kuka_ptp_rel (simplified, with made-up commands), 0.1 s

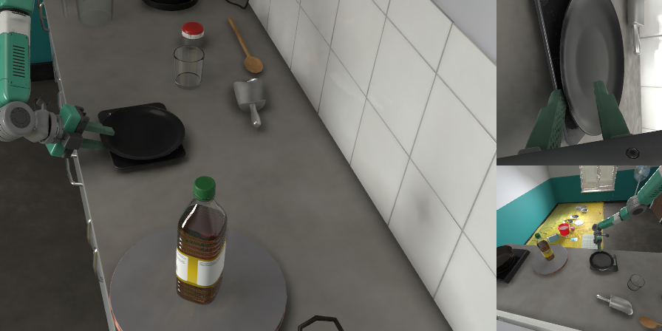R joints 68 26 -79 45 86 -88 139, 309 -5 48, -18 85 -49, -10 48 87, 30. Torso joints 541. Base. Camera 1548 -139 1094, -69 28 -67, 30 95 8

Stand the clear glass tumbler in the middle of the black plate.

PTP_REL {A1 2.06, A2 0.36, A3 -0.59, A4 2.32, A5 -0.94, A6 -1.40, A7 0.86}
GRIP(35.4)
